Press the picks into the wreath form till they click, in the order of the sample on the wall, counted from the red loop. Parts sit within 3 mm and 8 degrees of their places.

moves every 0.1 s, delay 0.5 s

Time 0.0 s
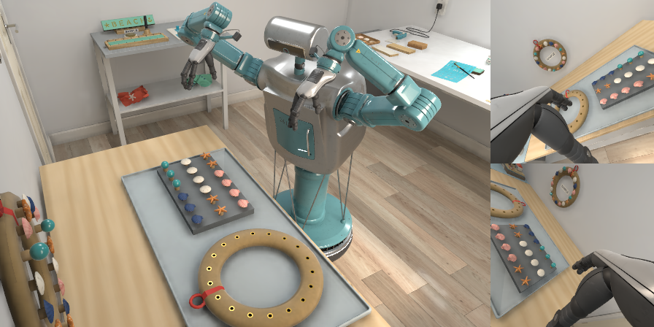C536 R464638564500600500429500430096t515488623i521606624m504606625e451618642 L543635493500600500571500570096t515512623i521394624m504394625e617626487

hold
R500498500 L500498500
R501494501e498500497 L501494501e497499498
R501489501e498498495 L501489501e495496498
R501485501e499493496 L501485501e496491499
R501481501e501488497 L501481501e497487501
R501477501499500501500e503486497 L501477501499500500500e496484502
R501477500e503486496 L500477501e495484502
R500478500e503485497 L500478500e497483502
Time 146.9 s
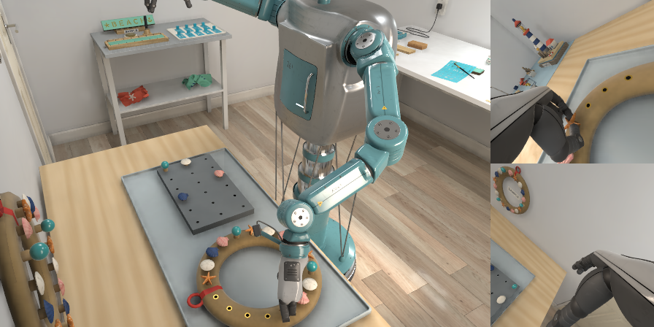C536 R445575557500600500410500457096t515488623i521606624m504606625e465571626 L522699383503600504507496600003t517466606i518442607m507455562e581624442

L500494500t498512500i498486500m500501506
L498488502t499511500i498487500m500500507
L495484507500501500500t500506500i499493501m500500506
L489486516500502500500m500500506
L481490527500503500500
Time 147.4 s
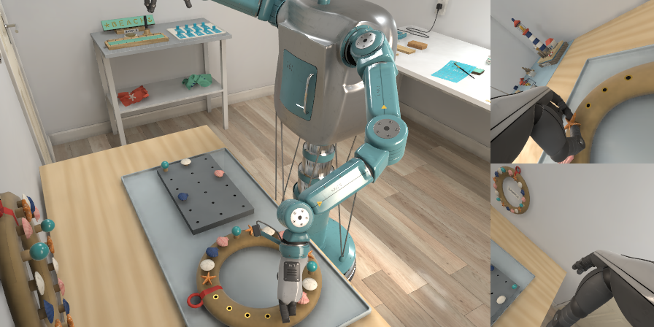C536 R445575557500600500410500457096t515488623i521606624m504606625e465571626 L522699383503600505507495600008t518470606i518439607m507455562e581623442

L475495536499503501500
L472498540499503501500m499500502
L471500542500504500500
L470500542500504500500
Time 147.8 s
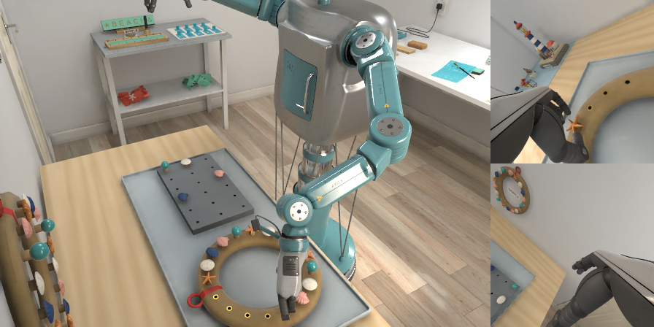C536 R445575557500600500410500457096t515488623i521606624m504606625e465571626 L520693385503600504508496600025t516481607i516426608m507456570e583621441

L469500543500504500500e481506505
L470500543499504500500e479506506
L471500542499504500500e478508508
L471501542500503501500e476509511
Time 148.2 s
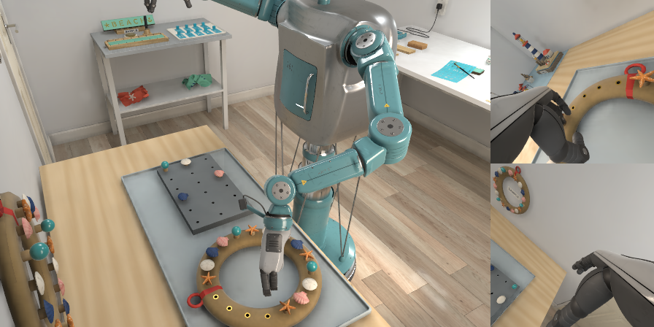C536 R445575557500600500410500457096t515488623i521606624m504606625e465571626 L510691401502600503513497599025t517481607i516426608m506456574e580623442

L470501542500503501500e474509512
L470500543500504500500
L471500543499504500500
L471500542499504501500
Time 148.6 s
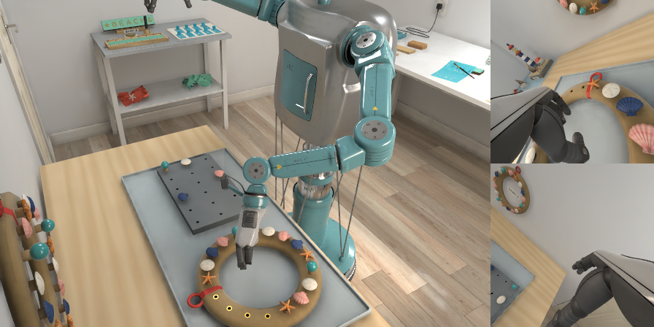C536 R445575557500600500410500457096t515488623i521606624m504606625e465571625 L497691420502600502519498598025t517481607i516426608m506456575e571626445

L471501542500504501500
L470500542500504500500e469504522
L470500542499504500500e468502524
L470500542499503501500e470502526
